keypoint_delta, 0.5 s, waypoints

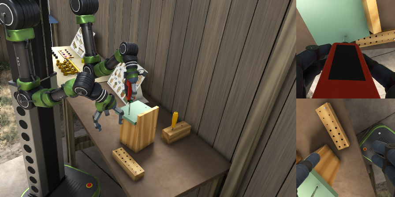R -105 637 886, 17 98 7, -94 18 -29, 79, tips 0 -49 145, 12 48 147, -12 48 147. L -28 594 1099, 1 100 0, 37 0 -93, 35, tips 0 25 144, 12 -27 146, -12 -26 146. Base. Camera 1781, 5 48 88, 99 -11 0

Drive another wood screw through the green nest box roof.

R501501499505499502496500500t500500500i500500500m500499500 L500515501492500514504500487t500460477i500534487m500533487 B500500500
